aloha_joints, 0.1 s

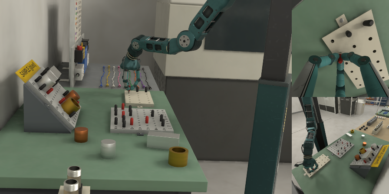R joints 12 27 62 -17 -52 -154, 578 -130 47, 0 0 -100, -85 53 0, 6, tips 0 -12 151, 10 6 152, -10 6 151. Torso joints 811. Base. Camera -238 1686 499, 36 -90 -24, -92 -38 6
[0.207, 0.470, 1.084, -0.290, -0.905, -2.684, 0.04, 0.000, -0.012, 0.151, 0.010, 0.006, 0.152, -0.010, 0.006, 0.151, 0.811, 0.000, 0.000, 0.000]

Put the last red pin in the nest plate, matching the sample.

[0.199, 0.440, 1.254, -0.269, -1.042, -2.721, 0.00, 0.000, 0.002, 0.143, -0.008, -0.004, 0.140, 0.007, -0.004, 0.139, 0.811, 0.000, 0.000, 0.000]
